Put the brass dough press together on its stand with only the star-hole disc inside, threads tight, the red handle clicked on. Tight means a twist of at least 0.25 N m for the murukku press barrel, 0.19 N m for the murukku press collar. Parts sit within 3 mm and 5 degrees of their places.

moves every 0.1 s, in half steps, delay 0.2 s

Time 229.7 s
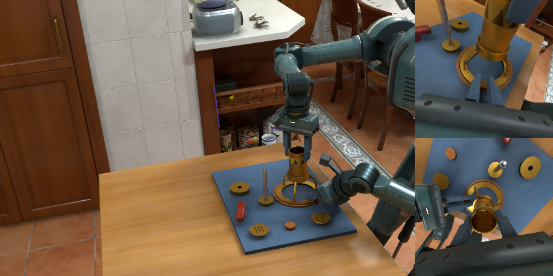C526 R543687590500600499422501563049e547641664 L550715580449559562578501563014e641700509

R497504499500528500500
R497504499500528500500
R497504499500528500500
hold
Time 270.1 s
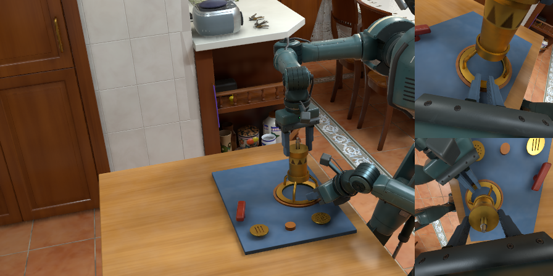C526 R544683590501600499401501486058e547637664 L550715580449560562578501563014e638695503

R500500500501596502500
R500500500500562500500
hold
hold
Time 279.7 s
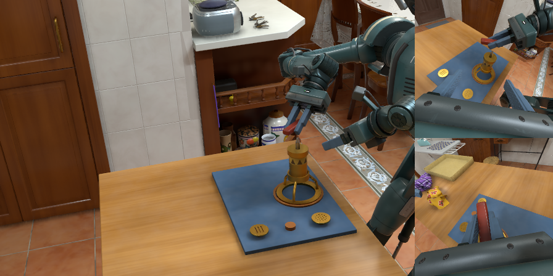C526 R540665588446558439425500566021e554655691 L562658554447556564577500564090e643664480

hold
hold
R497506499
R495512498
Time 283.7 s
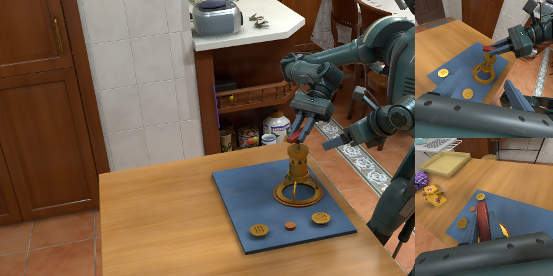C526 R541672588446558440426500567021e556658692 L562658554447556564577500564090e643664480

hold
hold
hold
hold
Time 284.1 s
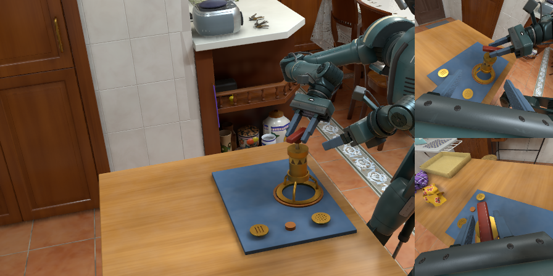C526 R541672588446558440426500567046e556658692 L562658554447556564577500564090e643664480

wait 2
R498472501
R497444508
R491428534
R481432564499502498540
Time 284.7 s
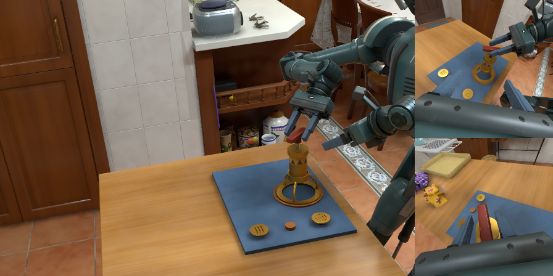C526 R541666589446558439426500567046e555655692 L562658554447556564577500564090e643664480

R477442579499502498540
R478456577500500500540
R481476562500500500540
R486492545500500500540e533486553
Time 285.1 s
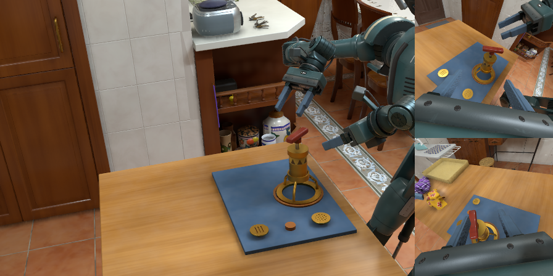C526 R537654603445558440426500567068e560648706 L562658554447556564577500564090e643664480

R493500525500500500533
R497500508
hold
hold
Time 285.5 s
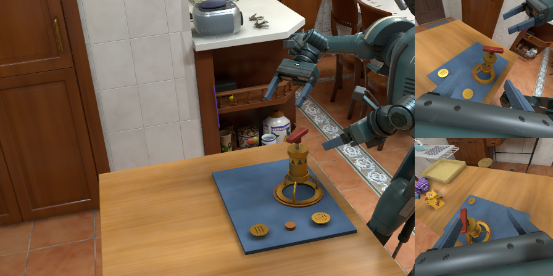C526 R535653610446558440426500567109e565646713 L562658554447556564577500564090e643664480

hold
hold
hold
hold
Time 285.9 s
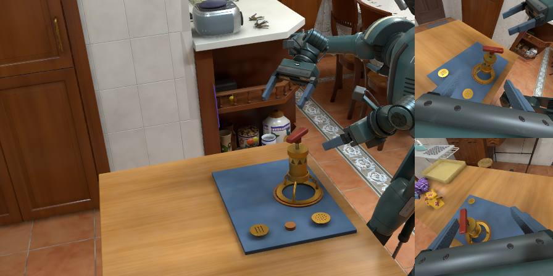C526 R535653609445558440426500567110e565646713 L562658554447556564577500564090e643664480

hold
hold
hold
hold
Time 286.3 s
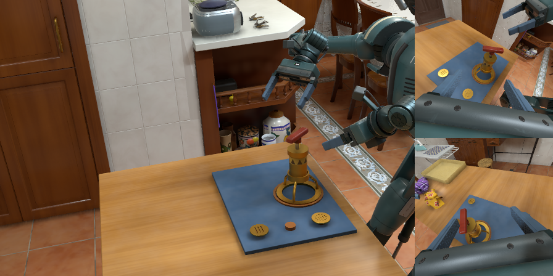C526 R535653609445558440426500567110e565646713 L562658554447556564577500564090e643664480

done
